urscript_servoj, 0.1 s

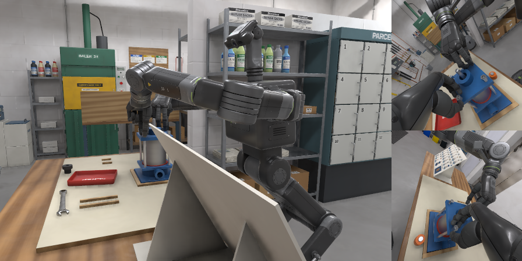R joints 87 43 -62 125 82 -73 23, 390 -46 185, 5 8 -100, 50 86 9, 13, tips 15 32 124, 25 60 125, 6 62 126, -9 40 58, -22 41 53. L joints 100 35 -81 88 121 -70 -42, 480 45 186, -1 -10 -100, 8 99 -10, 14, tips 15 -32 124, 24 -61 126, 6 -62 126, -9 -40 61, -22 -41 55. Torso joints 243. Base. Camera 647 971 343, -35 -92 -16, -93 36 1
servoj([1.5180, 0.7454, -1.0768, 2.1901, 1.4379, -1.2743, 0.3942]) # right
rq_move(219) # right
set_thumb([0.015, 0.032, 0.124]) # right
set_index([0.025, 0.060, 0.125]) # right
set_middle([0.006, 0.062, 0.126]) # right
set_ring([-0.009, 0.040, 0.058]) # right
set_little([-0.022, 0.041, 0.053]) # right
servoj([1.7378, 0.6072, -1.4073, 1.5391, 2.1168, -1.2143, -0.7404]) # left
rq_move(217) # left
set_thumb([0.015, -0.032, 0.124]) # left
set_index([0.024, -0.061, 0.126]) # left
set_middle([0.006, -0.062, 0.126]) # left
set_ring([-0.009, -0.040, 0.061]) # left
set_little([-0.022, -0.041, 0.055]) # left
set_torso([0.243])
set_base([0.000, 0.000, 0.0000])

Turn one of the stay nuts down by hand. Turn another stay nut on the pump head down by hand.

servoj([1.4579, 0.7152, -1.0266, 2.0100, 1.7475, -1.2732, -0.1850]) # right
rq_move(221) # right
set_index([0.024, 0.061, 0.125]) # right
set_ring([-0.009, 0.040, 0.060]) # right
set_little([-0.021, 0.040, 0.054]) # right
servoj([1.8523, 0.7087, -1.5530, 1.7717, 1.8799, -0.9441, -0.1958]) # left
rq_move(216) # left
set_ring([-0.009, -0.039, 0.064]) # left
set_little([-0.022, -0.040, 0.056]) # left
set_torso([0.245])
set_base([0.000, 0.000, 0.0003])
